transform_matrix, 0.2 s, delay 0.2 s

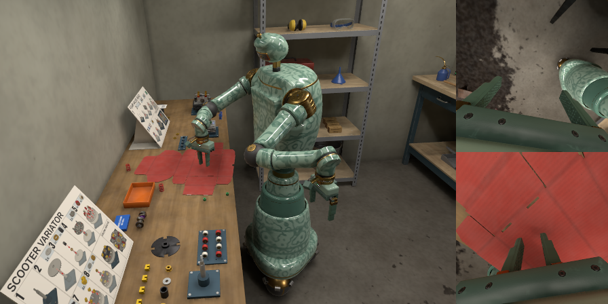R 455 6 51, 0 1 -100, 60 -80 -1, 32. L 154 573 83, 0 0 -100, 0 -100 0, 110. Base. Camera 776 1383 832, -28 -85 -46, -94 33 -4
right matrix: 0.797 0.604 0.001 0.455 0.604 -0.797 0.013 0.006 0.009 -0.010 -1.000 0.051; gripper: 0.032
left matrix: 1.000 0.000 -0.001 0.154 0.000 -1.000 0.002 0.573 -0.001 -0.002 -1.000 0.083; gripper: 0.110
base: 0.000 0.000 0.000

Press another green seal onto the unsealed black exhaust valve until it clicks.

right matrix: 0.797 0.604 0.001 0.455 0.604 -0.797 0.013 0.007 0.009 -0.009 -1.000 0.051
base: 0.044 0.099 0.061
